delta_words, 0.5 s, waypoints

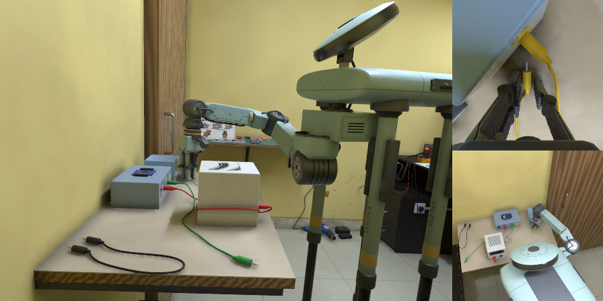R -124 288 1088, -5 100 -4, 72 6 69, 19. Base. Camera 307, 1 17 99, 100 -4 0

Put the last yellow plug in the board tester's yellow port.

R down 1 tipaway 0 close 19 B500500500
